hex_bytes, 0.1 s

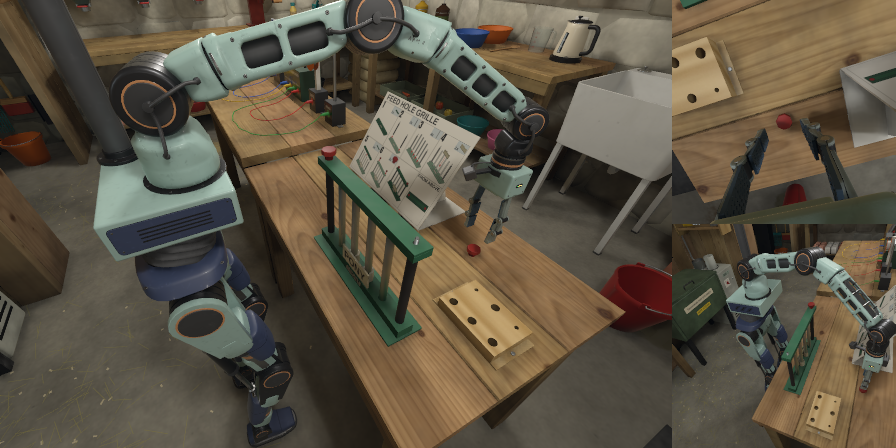R 362 521 590, -1 100 -1, -42 0 91, 58. Base. Camera 621, -1 65 76, 100 1 0

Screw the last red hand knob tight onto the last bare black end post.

8037FA8147FD8067E894A800800800
